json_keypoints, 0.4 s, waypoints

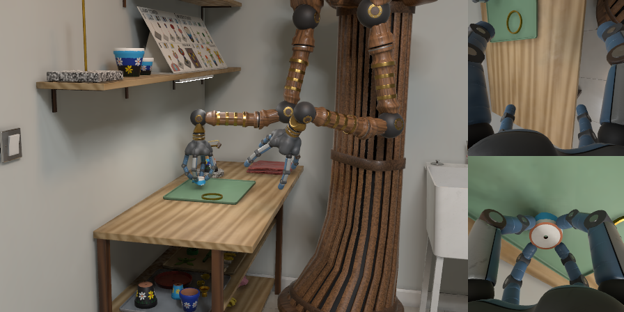R 571 -381 862, 0 0 -100, 64 77 0, 55, tips 0 -37 178, 37 0 178, 0 37 178, -38 0 178. L 476 145 1012, 14 -60 -79, -99 -5 -13, 195, tips 0 110 179, 110 0 179, 0 -110 179, -110 0 179. Base. Camera 1568 2061 1459, -43 -88 -18, -90 43 1
{"right": {"points": [571.2, -380.7, 982.5, 547.4, -409.8, 862.5, 595.5, -352.2, 862.5], "thumb": [0.0, -37.4, 178.3], "index": [37.0, -0.2, 177.6], "middle": [0.2, 37.1, 177.7], "ring": [-37.6, -0.3, 177.7]}, "left": {"points": [459.3, 217.1, 1106.7, 369.3, 139.8, 997.5, 582.5, 151.0, 1026.4], "thumb": [0.0, 109.8, 178.8], "index": [109.8, 0.0, 178.8], "middle": [0.0, -109.9, 178.8], "ring": [-109.8, 0.0, 178.8]}, "base": [0.0, 0.0, 0.000]}

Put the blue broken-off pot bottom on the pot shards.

{"right": {"points": [571.2, -380.7, 1009.7, 551.8, -403.9, 889.7, 590.5, -357.5, 889.7], "thumb": [0.0, -32.9, 176.7], "index": [31.5, -0.1, 175.5], "middle": [0.2, 31.1, 176.2], "ring": [-31.9, -0.1, 175.6]}, "left": {"points": [459.1, 217.3, 1106.7, 369.3, 139.9, 997.4, 582.4, 151.2, 1026.5]}, "base": [-0.1, -0.1, 0.000]}
